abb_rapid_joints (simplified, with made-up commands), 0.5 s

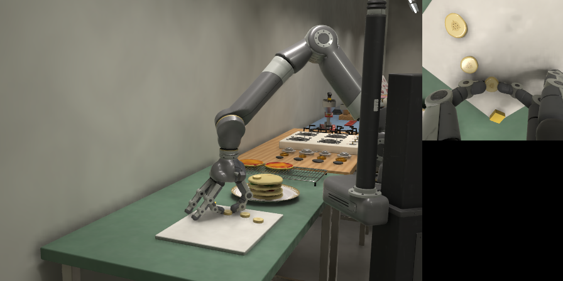R joints -40 32 41 113 -42 52 -11, 200 478 19, 0 2 -100, -7 100 2, 21, tips 0 -25 158, 30 116 164, 0 20 160, -30 118 162. Torso joints 666. Base. Camera -1219 970 510, 94 -29 -17, -29 -96 1
MoveAbsJ [-39.8,31.5,40.8,113.0,-42.0,52.0,-10.9], v10, fine, tool0;
g_MoveTo 21.0;
Set_thumb [0.0,-24.8,158.0];
Set_index [30.3,116.0,164.4];
Set_middle [0.0,19.5,160.2];
Set_ring [-30.3,118.3,162.0];
Set_torso [665.5];
Set_base [0.0,0.0,0.0];

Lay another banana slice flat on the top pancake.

MoveAbsJ [-39.3,30.8,41.3,112.8,-41.6,52.8,-11.7], v20, fine, tool0;
g_MoveTo 17.4;
Set_thumb [0.0,-23.6,157.4];
Set_index [30.3,121.2,160.3];
Set_middle [0.0,17.2,159.0];
Set_ring [-30.3,121.3,159.9];
